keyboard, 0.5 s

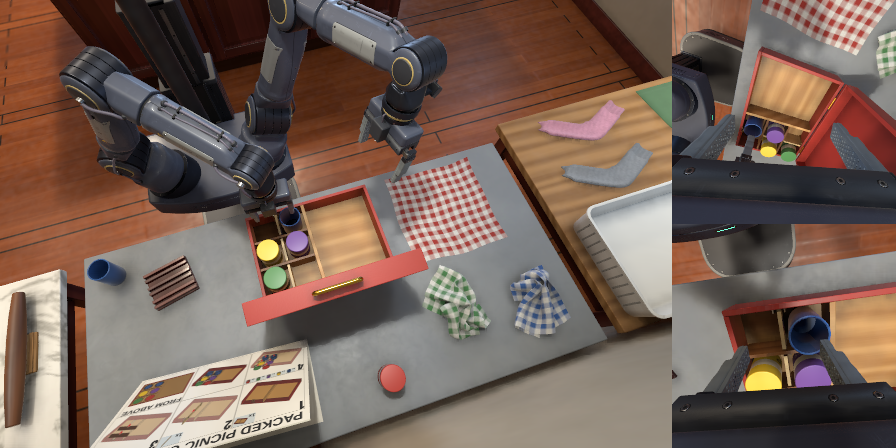R -174 796 357, 0 100 1, 97 0 25, 80. L 84 619 408, -18 98 -12, 54 0 -84, 110. Base. Camera 1730, -2 93 38, 100 2 0

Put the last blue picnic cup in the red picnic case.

R> a100 r2 s30 e8
